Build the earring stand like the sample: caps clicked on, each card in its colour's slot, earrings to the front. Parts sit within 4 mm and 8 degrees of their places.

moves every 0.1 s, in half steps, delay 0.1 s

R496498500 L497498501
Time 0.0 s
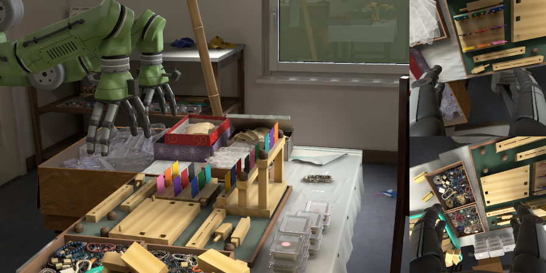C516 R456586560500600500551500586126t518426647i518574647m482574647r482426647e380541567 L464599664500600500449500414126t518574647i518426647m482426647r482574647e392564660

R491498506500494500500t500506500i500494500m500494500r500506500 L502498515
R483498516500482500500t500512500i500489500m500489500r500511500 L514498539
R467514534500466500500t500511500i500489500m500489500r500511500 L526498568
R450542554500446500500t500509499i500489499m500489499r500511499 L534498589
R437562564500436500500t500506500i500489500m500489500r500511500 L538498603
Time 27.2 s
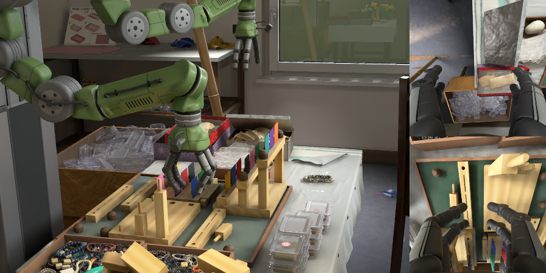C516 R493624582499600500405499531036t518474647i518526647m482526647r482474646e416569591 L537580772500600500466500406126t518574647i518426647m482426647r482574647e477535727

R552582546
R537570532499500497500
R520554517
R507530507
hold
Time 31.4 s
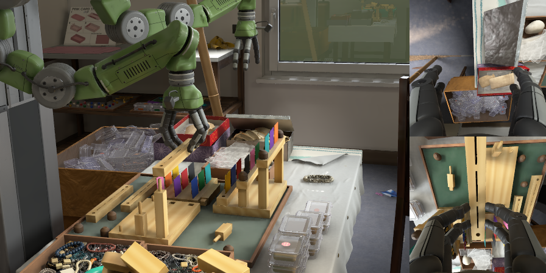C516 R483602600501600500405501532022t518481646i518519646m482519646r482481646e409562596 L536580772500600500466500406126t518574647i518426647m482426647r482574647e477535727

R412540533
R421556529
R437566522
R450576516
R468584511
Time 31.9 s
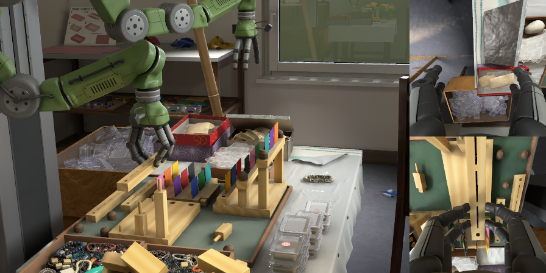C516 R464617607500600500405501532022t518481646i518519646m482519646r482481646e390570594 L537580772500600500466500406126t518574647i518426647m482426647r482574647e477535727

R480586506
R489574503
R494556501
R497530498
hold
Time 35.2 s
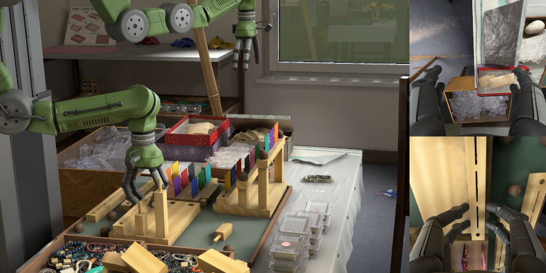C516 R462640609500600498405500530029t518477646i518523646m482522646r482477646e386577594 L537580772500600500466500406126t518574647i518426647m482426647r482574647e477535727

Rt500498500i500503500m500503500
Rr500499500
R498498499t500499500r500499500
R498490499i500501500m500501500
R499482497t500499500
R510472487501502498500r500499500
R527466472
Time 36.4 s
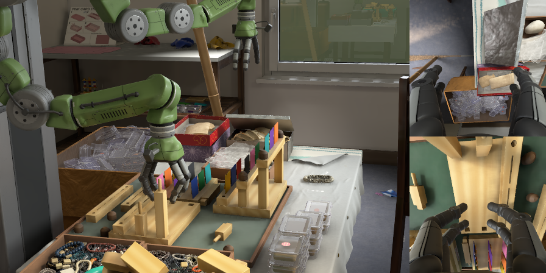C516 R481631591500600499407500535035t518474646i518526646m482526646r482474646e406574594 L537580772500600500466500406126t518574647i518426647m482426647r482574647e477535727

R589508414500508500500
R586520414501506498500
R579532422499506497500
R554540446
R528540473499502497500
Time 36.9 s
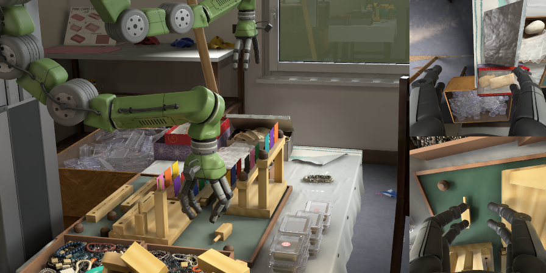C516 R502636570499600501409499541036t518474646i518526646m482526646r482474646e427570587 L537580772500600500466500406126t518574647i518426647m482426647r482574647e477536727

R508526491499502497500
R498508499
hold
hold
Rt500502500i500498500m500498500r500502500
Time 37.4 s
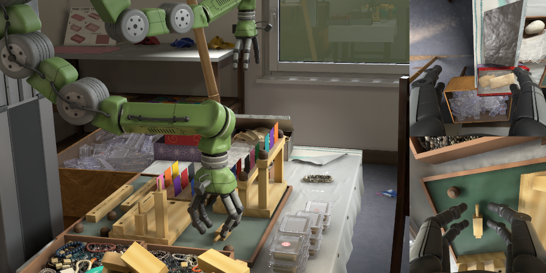C516 R506642567500600500409500542036t518474646i518526646m482526646r482474646e431569585 L536580772500600500466500406126t518574647i518426647m482426647r482574647e477535727

Ri500497500m500497500
R498500499t500506499i500491498m500491498r500508498
Rt500499500i500499500m500500501r500499500
R497500501t500504499i500494499m500495499r500505499
R499510502t500499501i500503501m500503501r500498502
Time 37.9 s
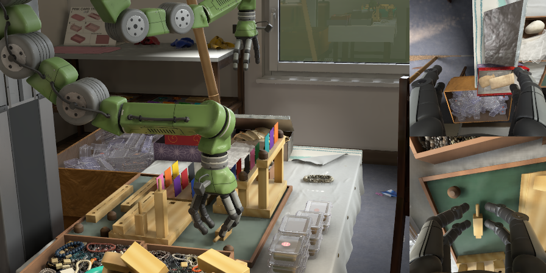C516 R506642567500600500409500542027t518477646i518521646m482521646r482478645e431570585 L537580772500600500466500406126t518574647i518426647m482426647r482574647e477535727

R501520503
R499522502r500498501
R498518499
R498512499
R498502499
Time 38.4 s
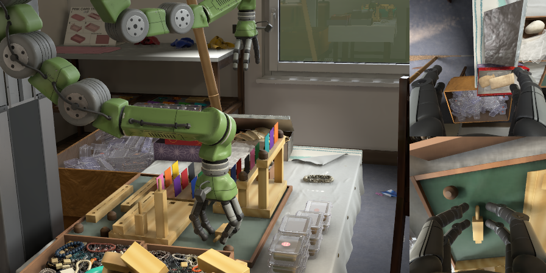C516 R506647567500600500409500542030t518477647i518523646m482523646r482477647e432570585 L537580772500600500466500406126t518574647i518426647m482426647r482574647e477535727

hold
hold
R498500499t500503500i500498500m500498500r500503500
R498502499t500505500i500495500m500495500r500505500
Rt500505500
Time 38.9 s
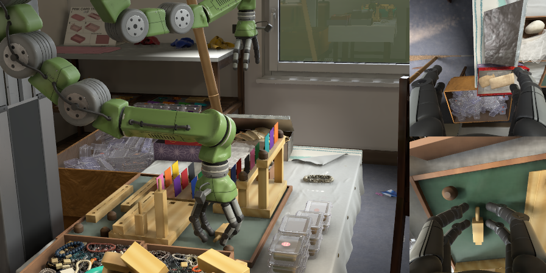C516 R506647567500600500409500542029t518477647i518523646m482523646r482477647e432570585 L537580772500600500466500406126t518574647i518426647m482426647r482574647e477535727

Rt500505500i500495500m500495500r500505500
Rt500502500i500498500m500498500r500502500
hold
hold
R498498499
R498490499504500498500
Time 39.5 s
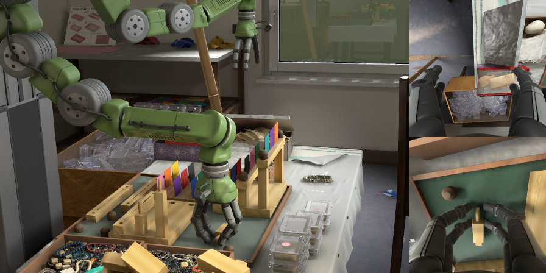C516 R506647567500600500409500542018t518483647i518517646m482518647r482482647e432570585 L537580772500600500466500406126t518574647i518426647m482426647r482574647e477535727

R497478498510500495500
R496460495526500488500
R494446494539500482500
R495444492540500480500
R496452495536500484500
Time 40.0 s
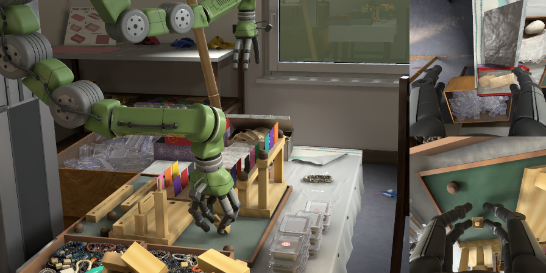C516 R506638567510597522409500542018t518483647i518517646m482518647r482482647e428570582 L537580772500600500466500406126t518574647i518426647m482426647r482574647e477535727

R497472498522500490500
R498488499e499506494
hold
hold
hold
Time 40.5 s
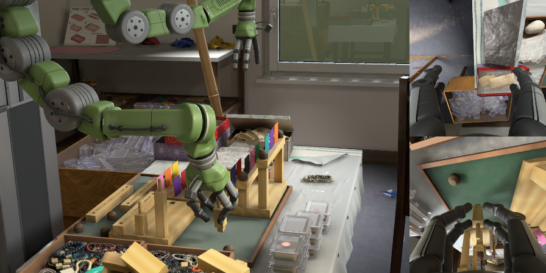C516 R506633567516593534409500542018t518483647i518517646m482518647r482482647e426571578 L537580772500600500466500406126t518574647i518426647m482426647r482574647e477536727

R498500499
hold
hold
Rt500502499i500498499m500497499r500503499
R496494502t500505498i500493497m500492497r500508497
R485480517497498501500t500506498i500491497m500490497r500510497
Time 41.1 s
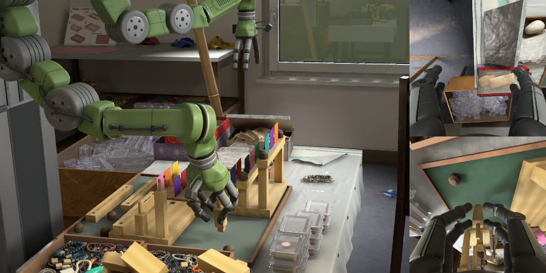C516 R506633567516593534409500542016t518484646i518517646m482518647r482482647e426571579 L537580772500600500466500406126t518574647i518426647m482426647r482574647e477536727

R471470539494498501500t500505498i500492497m500490496r500510496
R450468570492496502500t500503499i500495499m500490497r500510497
R433472597491492504500
R426480609490492505500i500499500
R425490611489492507500
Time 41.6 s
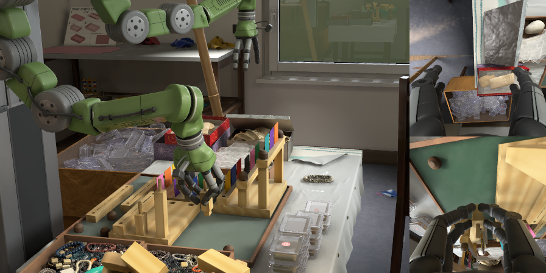C516 R494625584513595527408502539001t518490644i518508643m482517646r482483646e410575590 L536580772500600500466500406126t518574647i518426647m482426647r482574647e477536727

R426498609489490507500t500495502i500508503m500498500r500502500
R430506602490492505500
R447518575493494503500m500497500r500503500
R466524545498496503500t500498501m500496500
R483518520i500501501r500505500
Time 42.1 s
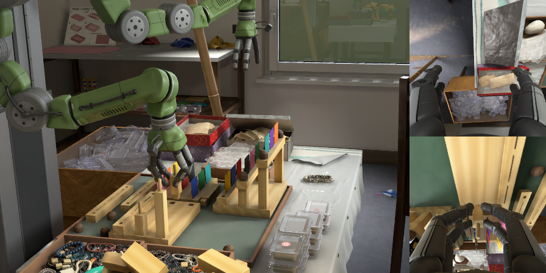C516 R478626608508598518406502533012t518486646i518514646m482518647r482482647e397577595 L537580772500600500466500406126t518574647i518426647m482426647r482574647e477536727

Rm500495499r500505499
hold
Rm500494498r500506498
hold
R498500499497502501500m500493498r500506498
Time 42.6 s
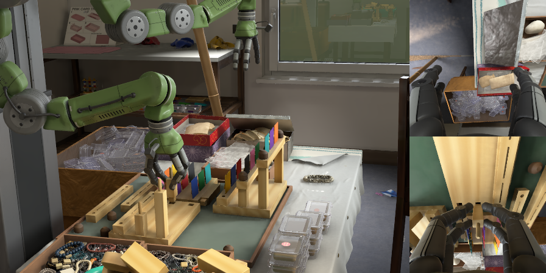C516 R476629611507598519405500532015t518485647i518515647m482517648r482483648e396577595 L537580772500600500466500406126t518574647i518426647m482426647r482574647e477536727

R497502501
R497504501497502501500m500492498r500507497
R497508498m500492497
R497518498r500508497
R497526498m500491497r500508497
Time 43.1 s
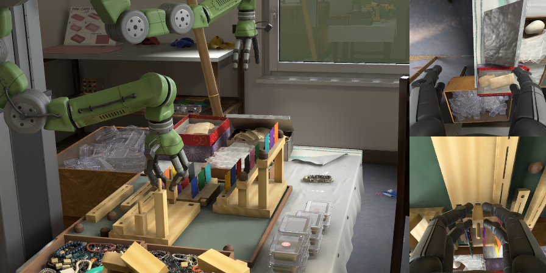C516 R476630611506598517406500533015t518485647i518515647m482517647r482483647e396577595 L537580772500600500466500406126t518574647i518426647m482426647r482574647e477536727

R498518499
R498506499m500491497r500509497
hold
Rr500509497
Rt500497500i500503500m500493497r500507497
Rt500492500i500508500m500500497r500500497
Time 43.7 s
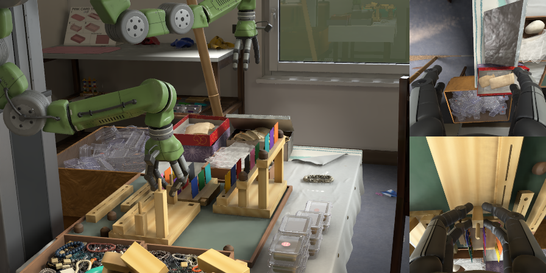C516 R476634611506598517406500534015t518484647i518516647m482517647r482483647e395578595 L537580772500600500466500406126t518574647i518426647m482426647r482574647e477536727

Rt500486500i500514500m500507497r500493497
Rt500483500i500517500m500515498r500485498
Rt500482500i500519500m500524499r500477499
Rt500482500i500519500m500524502r500476502
Rt500482500i500519500m500522502r500478502
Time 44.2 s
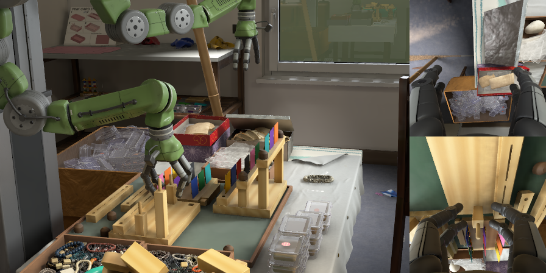C516 R476634611506598517406500534062t518461647i518538647m482538645r482463645e395578595 L537580772500600500466500406126t518574647i518426647m482426647r482574647e477536727

Rt500482500i500519500m500520502r500480502
Rt500482499i500519499m500519500r500481500
Rt500484500i500519499m500519500r500481500
Rt500485500i500519499m500518499r500482499
Rt500489501
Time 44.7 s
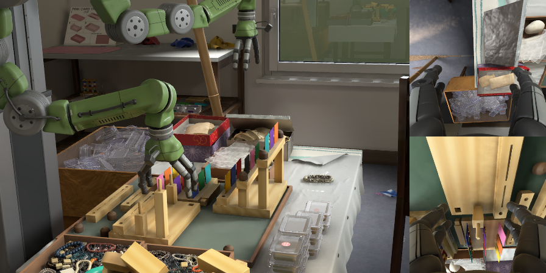C516 R476634611506598517406500534112t518436647i518564647m482565647r482435647e395578595 L537580772500600500466500406126t518574647i518426647m482426647r482574647e477536727

Rr500494500
Rt500496499m500502500
Rt500498499
hold
hold
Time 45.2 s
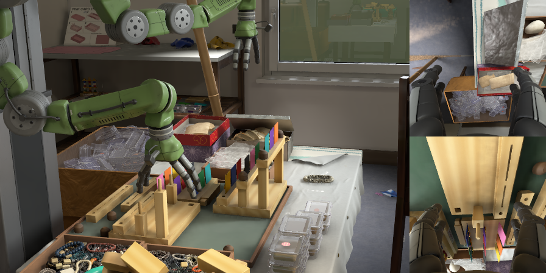C516 R476634611506598517406500534126t518426646i518574646m482574646r482426647e395578595 L537580772500600500466500406126t518574647i518426647m482426647r482574647e477536727

R498496499
R498490499
R498482499500502500500
R499476502501504503500
R506476509501514506500
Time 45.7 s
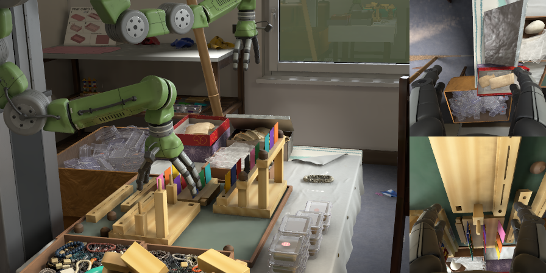C516 R476630611506598517406500535126t518425646i518574646m482574646r482426647e396577595 L537580772500600500466500406126t518574647i518426647m482426647r482574647e477536727

R515480514502528513500
R521486523503540518500
R525488527501548522500
R527492528500552523500
R527496528497554524500
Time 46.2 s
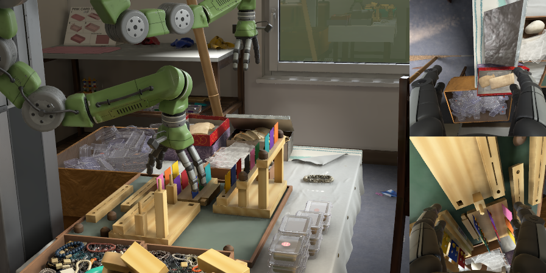C516 R482627617495598517428485567126t518425646i518574646m482574646r482426647e409575597 L537580772500600500466500406126t518574647i518426647m482426647r482574647e477536727

R527498528497554524500
R529500530495554523500
R529502530493552524500
R527502528493552524500
R527504528491554523500
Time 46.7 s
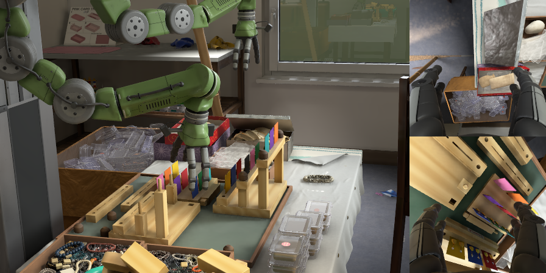C516 R490627626481597517474478594126t518425646i518574646m482574646r482426647e426572601 L537580772500600500466500406126t518574647i518426647m482426647r482574647e477536727

R526506530488554523500
R529508530488552523500
R527512528486550522500
R524516526486546519500
R520518522488540516500
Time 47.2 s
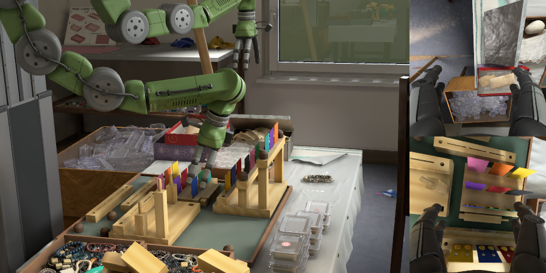C516 R497630633469594517521489597126t518425646i518574646m482574646r482426647e439567605 L537580772500600500466500406126t518574647i518426647m482426647r482574647e477536727

R513520513493526512500
R506520506497514505500
R501512503
hold
R497498498
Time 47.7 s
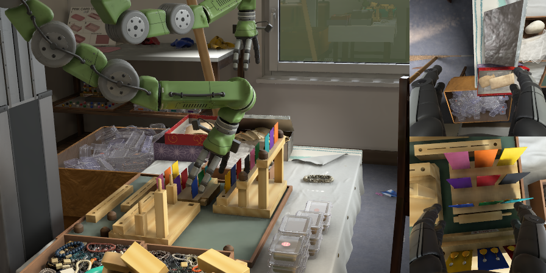C516 R500635636465592518538496593126t518425646i518574646m482574646r482426647e448563608 L537580772500600500466500406126t518574647i518426647m482426647r482574647e477536727

hold
hold
hold
R498514499
R499530502500502500500
R499532502
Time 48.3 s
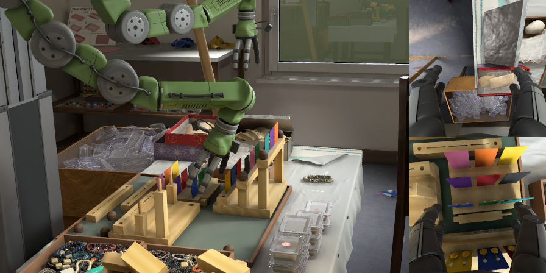C516 R500636636465592518538496593126t518425646i518574646m482574646r482426647e448563608 L537580772500600500466500406126t518574647i518426647m482426647r482574647e477536727

R498528499
R497524498
R497518498
R498510499
hold
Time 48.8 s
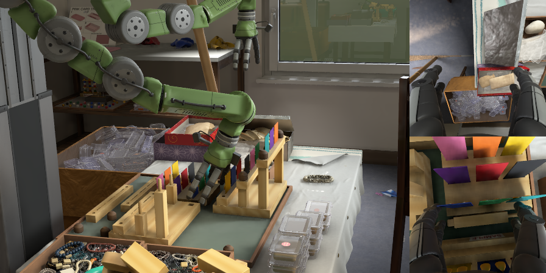C516 R500644636465592518538496592126t518425646i518574646m482574646r482426647e451561608 L537580772500600500466500406126t518574647i518426647m482426647r482574647e477536727

hold
hold
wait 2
R494496499
hold
hold
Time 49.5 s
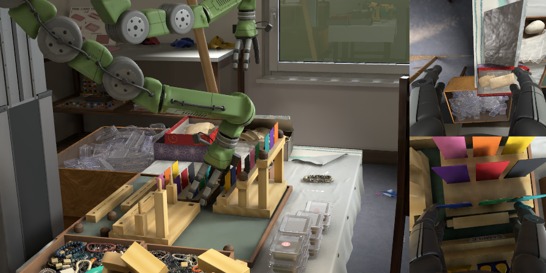C516 R500644637465592518538496592126t518425646i518574646m482574646r482426647e450561608 L537580772500600500466500406126t518574647i518426647m482426647r482574647e477536727

hold
R498500499t500504500i500496500m500496500r500503500
Rt500506500i500494500m500494500r500505500
Rt500506500
R497498498t500504500i500495500m500495500r500504500
Rt500504500i500496500m500500501r500499500
